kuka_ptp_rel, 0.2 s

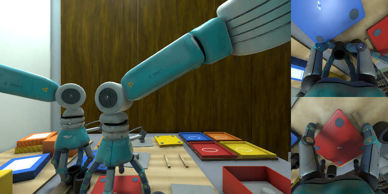R joints 109 9 -106 74 -65 61 76, 426 69 31, -1 0 -100, -100 -3 1, 126, tips 0 -73 123, 72 0 123, 0 72 123, -72 0 123. L joints 85 53 -88 97 -88 73 -24, 485 205 35, 0 -1 -100, 9 -100 1, 31, tips 0 22 122, 22 0 122, 0 -23 123, -22 0 122. Torso joints 383. Base. Head 0 0. Camera 168 0 247, 100 0 0, 0 -100 0

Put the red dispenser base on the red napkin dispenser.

R: PTP_REL {A1 -0.32, A2 -0.12, A3 -0.24, A4 -0.03, A5 -0.23, A6 -0.32, A7 0.06}
L: GRIP(16.6)
